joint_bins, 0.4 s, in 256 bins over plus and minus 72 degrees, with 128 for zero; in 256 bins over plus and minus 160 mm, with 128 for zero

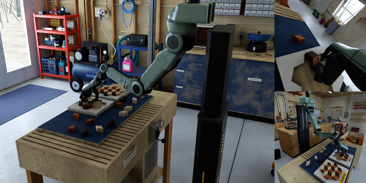R joints 21 34 69 28 -79 -51, 740 -146 61, 1 -2 -100, 87 49 0, 15, tips 23 32 129, 24 79 131, 8 54 76, -14 52 68. Torso joints 750. Base. Camera -304 1361 827, 39 -85 -36, -91 -41 0

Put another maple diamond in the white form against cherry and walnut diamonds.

123 115 155 129 114 133 49 128 125 128 127 132 128 128 128 137 129 126 136 128 128 128 128
